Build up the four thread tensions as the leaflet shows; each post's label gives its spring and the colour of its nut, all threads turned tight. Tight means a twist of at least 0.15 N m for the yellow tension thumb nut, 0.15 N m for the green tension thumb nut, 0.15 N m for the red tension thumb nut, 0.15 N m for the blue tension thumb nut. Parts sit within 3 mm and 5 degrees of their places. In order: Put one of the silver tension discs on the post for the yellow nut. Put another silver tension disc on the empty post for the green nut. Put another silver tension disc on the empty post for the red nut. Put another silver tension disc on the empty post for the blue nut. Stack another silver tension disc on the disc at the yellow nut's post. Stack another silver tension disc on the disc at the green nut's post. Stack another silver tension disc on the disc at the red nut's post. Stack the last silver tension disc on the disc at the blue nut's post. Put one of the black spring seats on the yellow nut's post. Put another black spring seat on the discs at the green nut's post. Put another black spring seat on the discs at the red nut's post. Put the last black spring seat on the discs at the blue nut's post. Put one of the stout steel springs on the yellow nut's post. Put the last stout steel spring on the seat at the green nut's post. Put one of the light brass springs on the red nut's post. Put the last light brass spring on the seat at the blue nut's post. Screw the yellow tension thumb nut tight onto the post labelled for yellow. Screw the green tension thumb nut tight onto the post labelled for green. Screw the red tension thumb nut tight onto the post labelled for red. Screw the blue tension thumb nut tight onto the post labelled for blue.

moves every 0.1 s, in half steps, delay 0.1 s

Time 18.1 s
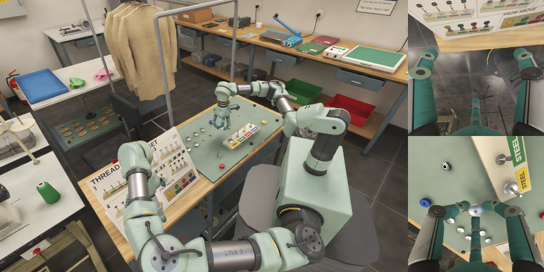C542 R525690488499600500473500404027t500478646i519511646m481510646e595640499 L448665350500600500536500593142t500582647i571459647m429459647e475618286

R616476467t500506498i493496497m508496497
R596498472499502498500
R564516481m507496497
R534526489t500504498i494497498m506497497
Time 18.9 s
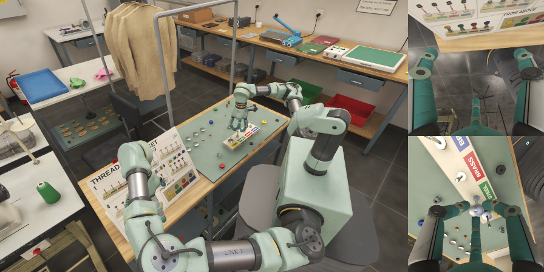C542 R543692484500600500472500404027t500478646i519511646m482510646e612643498 L448665350500600500536500593142t500582647i571459647m429459647e474618286

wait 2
R501498498
R501500498
R501502496
R501504496
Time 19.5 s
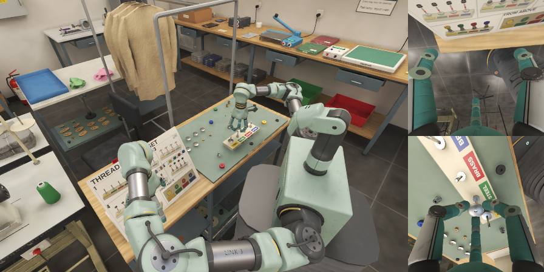C542 R543692484500600500472500404027t500478646i519511646m482510646e612644498 L448665350500600500536500593142t500582647i571459647m429459647e475618286

R501506496
R501506498
R501504498
hold
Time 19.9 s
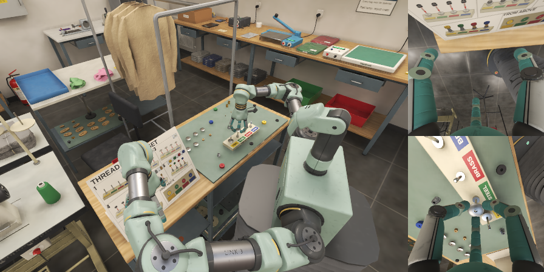C542 R543694483500600500472500404027t500478646i519511646m482510646e612644498 L448665350500600500536500593142t500582647i571459647m429459647e475618286

hold
Rt500504498i495498498
hold
hold
R501506496
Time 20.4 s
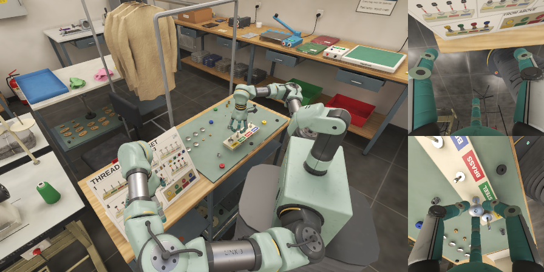C542 R543694483500600500472500404027t500479646i519511646m482510646e612644498 L448665350500600500536500593142t500582647i571459647m429459647e475618286

R501516496
R501526496
R502530499
R502532499
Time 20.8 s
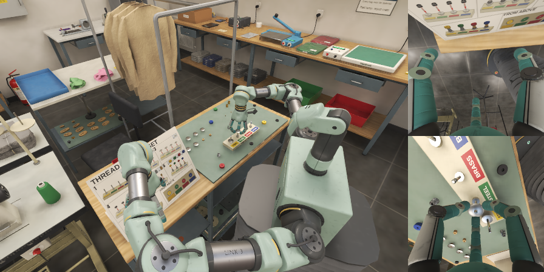C542 R543697483500600500472500404027t500479646i519511646m481510646e612645498 L448665350500600500536500593142t500582647i571459647m429459647e475618286

R502532499
R501528498
R501520498
R501512498
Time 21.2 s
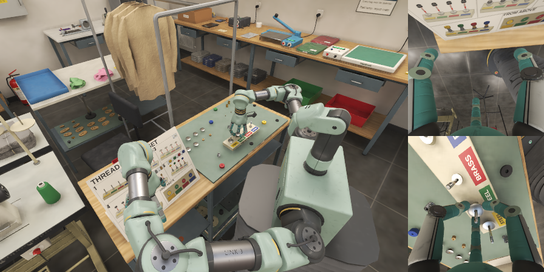C542 R543702483500600500472500404027t500479646i519511646m481510646e612646498 L448665350500600500536500593142t500582647i571459647m429459647e475618286

R501506498t500503499i496498498m503498499
R501502498502498501500t500501500i499499500m501499500
R501498498502496501500t500499500i501500500m499500500
Rt500498500i502501500m498501500
